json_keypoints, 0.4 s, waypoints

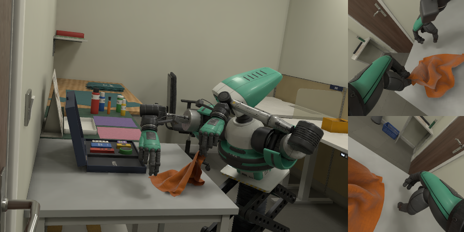R 685 7 80, 1 3 -100, 56 83 3, 46, tips 15 16 124, 24 77 125, 6 77 125, -10 41 65, -22 40 59. L 511 91 145, 5 2 -100, -96 -28 -5, 0, tips 14 -37 125, 24 -47 124, 5 -47 125, -10 -43 56, -22 -42 51. Base. Camera 1600 974 541, -70 -68 -19, -71 70 12
{"right": {"points": [684.1, 3.4, 200.4, 666.7, -20.6, 79.6, 703.5, 34.2, 81.4], "thumb": [15.2, 16.1, 124.3], "index": [23.7, 77.3, 125.4], "middle": [6.2, 77.2, 125.4], "ring": [-9.9, 40.8, 65.4], "little": [-21.9, 39.8, 58.7]}, "left": {"points": [505.6, 88.4, 265.1, 501.8, 87.7, 144.8, 521.0, 93.3, 145.8], "thumb": [14.4, -37.5, 125.2], "index": [23.9, -46.8, 124.5], "middle": [5.3, -46.8, 125.2], "ring": [-10.5, -42.6, 55.9], "little": [-21.9, -41.9, 50.9]}, "base": [0.0, 0.0, 0.000]}

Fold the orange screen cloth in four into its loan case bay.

{"right": {"points": [684.1, 3.3, 200.5, 666.7, -20.8, 79.7, 703.3, 34.4, 81.5], "thumb": [14.9, 16.8, 124.5], "index": [23.7, 77.4, 125.3], "middle": [6.2, 77.5, 125.5], "ring": [-9.9, 40.4, 65.8], "little": [-21.3, 39.4, 59.1]}, "left": {"points": [504.5, 88.9, 271.2, 500.6, 88.2, 150.8, 519.8, 93.8, 151.9], "thumb": [16.7, -53.4, 119.7], "index": [21.9, -42.0, 122.3], "middle": [5.1, -41.1, 121.9], "ring": [-10.7, -42.6, 55.8], "little": [-21.5, -41.9, 50.8]}}
